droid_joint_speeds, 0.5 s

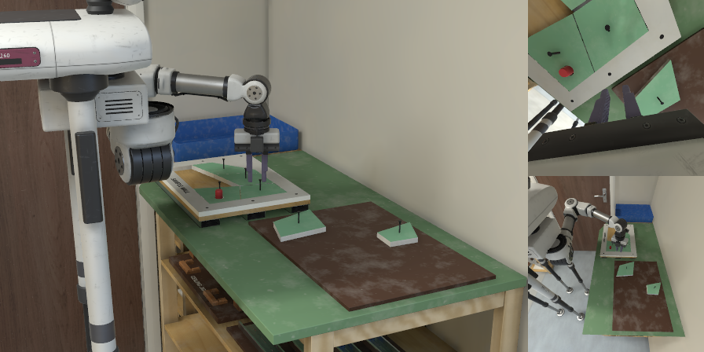R joints -100 105 85 125 75 86 -99, 553 228 115, 0 1 -100, 96 -28 0, 24. Torso joints 630. Base. Camera 22 -1574 729, 28 91 -31, 96 -29 -1

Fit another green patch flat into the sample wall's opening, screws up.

[0.58, 0.05, 0.13, -0.05, 0.01, -0.14, -0.65, 0.79, 0.000, 0.000, 0.000, 0.000]
